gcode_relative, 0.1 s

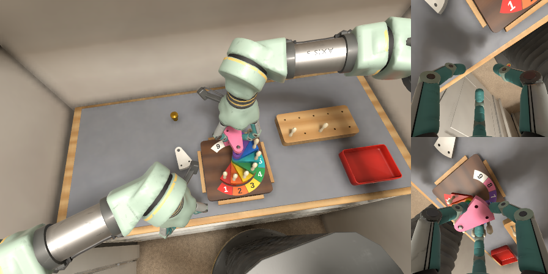R 514 23 172, -1 2 -100, 26 -96 -2, 41, tips 0 -30 146, 24 13 146, -24 13 146. L 372 218 124, 0 -1 -100, -28 -96 1, 55, tips 0 35 147, 30 -18 146, -31 -18 146. Base. Camera 284 151 683, 43 -9 -90, -30 -95 -5

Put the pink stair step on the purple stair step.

T1 G91 G1 X-0.6 Y0.0 Z-3.1 A0.0 B0.0 C0.0 S26.5
T2 G91 G1 X0.0 Y0.0 Z0.0 A0.0 B0.0 C0.0 S54.5
